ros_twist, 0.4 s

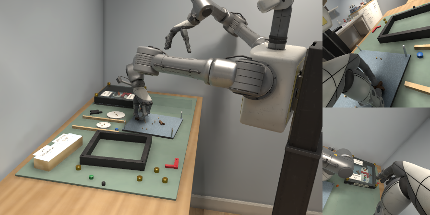R 539 -184 335, 0 0 -100, 100 -10 0, 104, tips 9 -10 133, 25 112 135, 7 113 135, -11 113 131. L 605 40 25, 4 12 -99, 92 -39 -1, 0, tips 18 -39 122, 19 -62 123, 7 -48 69, -11 -45 62. Base. Camera -147 1300 635, 42 -84 -35, -88 -47 6

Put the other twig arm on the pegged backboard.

right_twist: {linear: {x: 0.000, y: 0.000, z: 0.000}, angular: {x: 0.00, y: 0.00, z: 0.00}}
right_gripper: {position: 0.104}
right_thumb: {thumb_x: 0.000, thumb_y: 0.000, thumb_z: 0.000}
right_index: {index_x: 0.000, index_y: 0.000, index_z: 0.000}
right_middle: {middle_x: 0.000, middle_y: 0.000, middle_z: 0.000}
right_ring: {ring_x: 0.000, ring_y: 0.000, ring_z: 0.000}
left_twist: {linear: {x: -0.001, y: 0.000, z: -0.008}, angular: {x: 0.00, y: 0.00, z: 0.00}}
left_gripper: {position: 0.000}
left_thumb: {thumb_x: 0.000, thumb_y: 0.000, thumb_z: 0.000}
left_index: {index_x: 0.000, index_y: 0.000, index_z: 0.000}
left_middle: {middle_x: 0.000, middle_y: 0.000, middle_z: 0.000}
left_ring: {ring_x: 0.000, ring_y: 0.000, ring_z: 0.000}
cmd_vel: {linear: {x: 0.000, y: 0.000}, angular: {z: 0.000}}
